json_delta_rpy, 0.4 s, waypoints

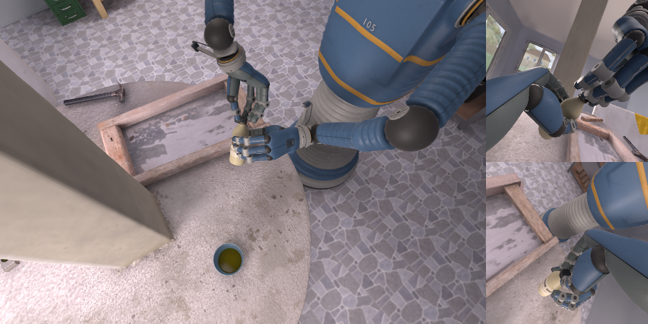R 676 -28 314, 37 38 -85, -91 -4 -41, 22, tips 24 49 197, 37 98 200, 7 97 200, -22 91 194. L 709 17 236, 63 -70 -33, -74 -41 -54, 57, tips 28 -31 198, 37 -114 200, 7 -115 200, -22 -111 193. Camera 975 443 1100, -22 -35 -91, -83 55 -1

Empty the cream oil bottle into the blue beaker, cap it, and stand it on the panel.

{"right": {"position": {"x": 0.5, "y": -1.2, "z": -1.4}, "rotation": {"roll": 8.4, "pitch": 13.0, "yaw": -23.9}, "grip": 0.04, "thumb": {"thumb_x": 7.0, "thumb_y": 27.9, "thumb_z": -7.9}, "index": {"index_x": -0.9, "index_y": -19.6, "index_z": -6.8}, "middle": {"middle_x": 0.6, "middle_y": -8.7, "middle_z": -3.5}, "ring": {"ring_x": 0.0, "ring_y": -0.1, "ring_z": 0.0}}, "left": {"position": {"x": 0.3, "y": -0.7, "z": 0.0}, "rotation": {"roll": 0.1, "pitch": 0.0, "yaw": 0.2}, "grip": 0.28, "thumb": {"thumb_x": 2.2, "thumb_y": -31.1, "thumb_z": -6.2}, "index": {"index_x": -0.4, "index_y": 17.7, "index_z": -3.9}, "middle": {"middle_x": -0.1, "middle_y": 8.9, "middle_z": -2.7}, "ring": {"ring_x": 0.2, "ring_y": 1.7, "ring_z": -0.3}}}
